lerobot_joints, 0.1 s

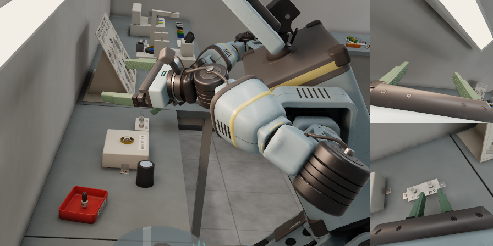R joints 118 80 -99 142 -142 65 74, 473 -317 61, 69 1 -72, 1 -100 -1, 30. L joints 26 98 30 139 48 -39 -93, 501 288 354, 94 -31 -13, -24 -90 36, 110. Torso joints 350. Camera 336 1323 698, 2 -92 -38, -99 -6 9
{"right_j1.pos": 118.2, "right_j2.pos": 80.2, "right_j3.pos": -98.9, "right_j4.pos": 141.7, "right_j5.pos": -141.6, "right_j6.pos": 65.2, "right_j7.pos": 73.6, "right_grip.pos": 28, "left_j1.pos": 25.7, "left_j2.pos": 98.3, "left_j3.pos": 29.8, "left_j4.pos": 139.4, "left_j5.pos": 47.8, "left_j6.pos": -39.4, "left_j7.pos": -92.9, "left_grip.pos": 100, "t1.pos": 350.2}

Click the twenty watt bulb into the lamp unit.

{"right_j1.pos": 118.1, "right_j2.pos": 79.9, "right_j3.pos": -98.8, "right_j4.pos": 141.2, "right_j5.pos": -141.6, "right_j6.pos": 65.1, "right_j7.pos": 73.6, "right_grip.pos": 28, "left_j1.pos": 25.6, "left_j2.pos": 98.3, "left_j3.pos": 29.8, "left_j4.pos": 139.4, "left_j5.pos": 47.8, "left_j6.pos": -39.4, "left_j7.pos": -92.9, "left_grip.pos": 100, "t1.pos": 350.2}
